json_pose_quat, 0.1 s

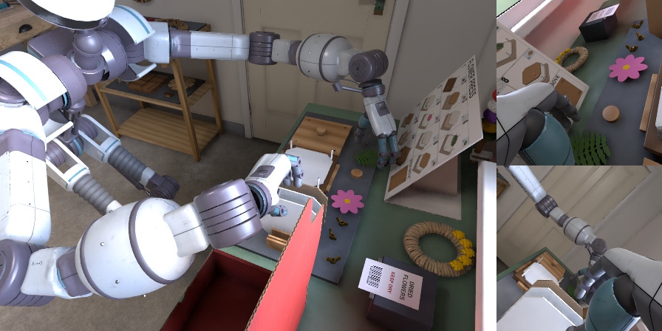R 829 -153 204, 19 42 -89, -9 91 41, 46, tips 21 25 153, 30 91 155, 6 92 154. L 945 247 53, -6 4 -100, -77 63 7, 98, tips 21 2 153, 30 -117 155, 6 -117 155. Base. Camera 1015 -611 740, -38 64 -67, 89 45 -7
{"right": {"position": [0.829, -0.153, 0.204], "rotation": [0.101, -0.023, 0.971, 0.214], "gripper": 0.046, "thumb": [0.021, 0.025, 0.153], "index": [0.030, 0.091, 0.155], "middle": [0.006, 0.092, 0.154]}, "left": {"position": [0.945, 0.247, 0.053], "rotation": [0.018, 0.427, -0.903, -0.032], "gripper": 0.098, "thumb": [0.021, 0.002, 0.153], "index": [0.030, -0.117, 0.155], "middle": [0.006, -0.117, 0.155]}, "base": [0.000, 0.000, 0.000]}

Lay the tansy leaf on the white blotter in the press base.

{"right": {"position": [0.829, -0.153, 0.203], "gripper": 0.047}, "left": {"position": [0.945, 0.247, 0.042], "rotation": [0.017, 0.428, -0.903, -0.032], "thumb": [0.021, 0.001, 0.153], "middle": [0.006, -0.118, 0.155]}}
